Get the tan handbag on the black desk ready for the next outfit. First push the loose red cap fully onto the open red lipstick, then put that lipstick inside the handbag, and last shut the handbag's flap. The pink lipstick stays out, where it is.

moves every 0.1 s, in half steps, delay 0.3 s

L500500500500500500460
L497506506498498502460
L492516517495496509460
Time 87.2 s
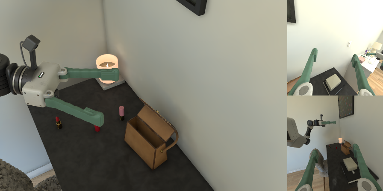C546 R527632252464507593593496536124e559682132 L486608355599507486486495401124e370658337

L486532534492494517460
L478550551487490526460
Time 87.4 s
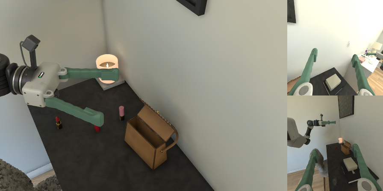C546 R527632252464507593593496536124e559682132 L486608355599507486486495401122e370658337

L468568566482484532460
L463582577480480539467
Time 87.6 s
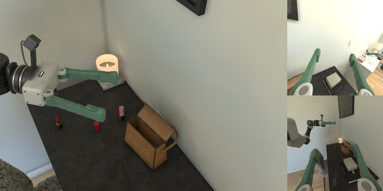C546 R527632252464507593593496536124e559682132 L485610358599511488489492401098e370657337

L459590581481476541500
L459594579479472541500
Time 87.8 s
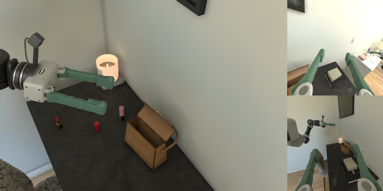C546 R527632252464507593593496536124e559682132 L482616364597521491494485401069e367654338

L459596577481470543500
L459598577483470542500
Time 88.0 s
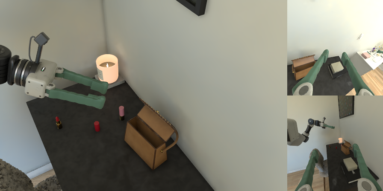C546 R527632252464507593593496536124e559682132 L477626373594534496504478403044e365649339

L459600575483468540500
L459600574484464538500
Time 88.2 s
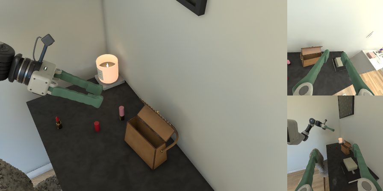C546 R527632252464507593593496536124e559682132 L473636381588548502518471406044e363644340

L460602571486462538500
L464604571488462538500
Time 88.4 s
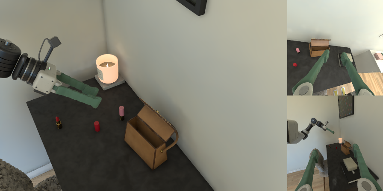C546 R527632252464507593593496536124e559682132 L468647389579561508533469411044e363638342

L466606569490462535500
L468606566494460535500
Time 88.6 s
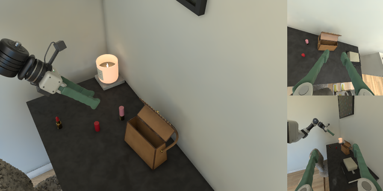C546 R527632252464507593593496536124e559682132 L463658397569572513548469418044e363634343

L471604562496460533500
L477598557498462531500
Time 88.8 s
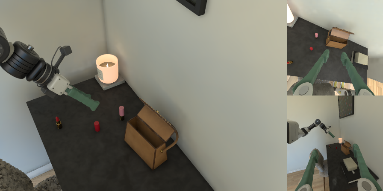C546 R527632252465507593593496536124e559682132 L460669405556581518563473427044e364628346

L480596551499464526500
L485592546503470522500
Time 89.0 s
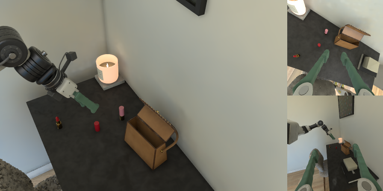C546 R527632252465507593593496536124e559682132 L456681412542588523576480438044e367621348

L489590544502476518500e604436530
L492584537501482512500
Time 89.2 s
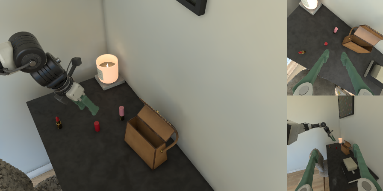C546 R527632252465507593593496536124e559682132 L453692418529592526585488449044e373611352

L498574532503488508500
L501562522
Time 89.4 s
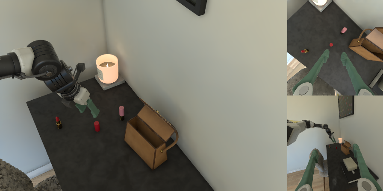C546 R527632252465507593593496536124e559682132 L452702423518594529591495459044e382602356

L504546516
L503530510
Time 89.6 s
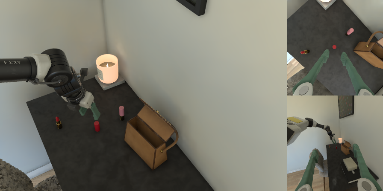C546 R527632252465507593593496536124e559682132 L451710427512595530593499464044e394597359

L502516504
L502506502
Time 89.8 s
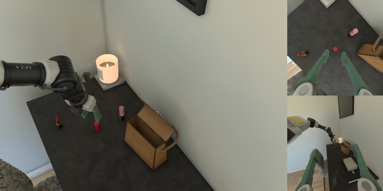C546 R527632252465507593593496536124e559682132 L451717429511595530594501466044e400599360

hold
hold
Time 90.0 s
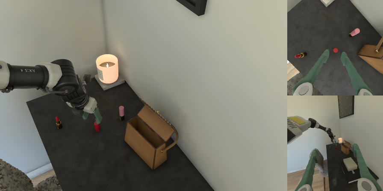C546 R527632252465507593593496536124e559682132 L451719430511595531594500466044e403600361

hold
hold
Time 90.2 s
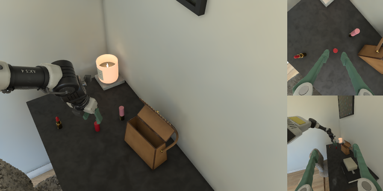C546 R527632252464507593593496536124e559682132 L451720430511594531594500465044e403601361

L503516506500500500492
L505534509
L508550513498500500500
L508556515
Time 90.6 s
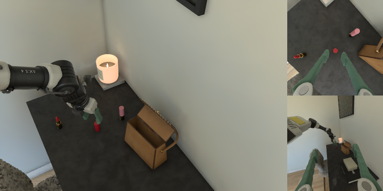C546 R527632252464507593593496536124e559682132 L451720430511594531594500465044e403601361

L505552511
L505544507
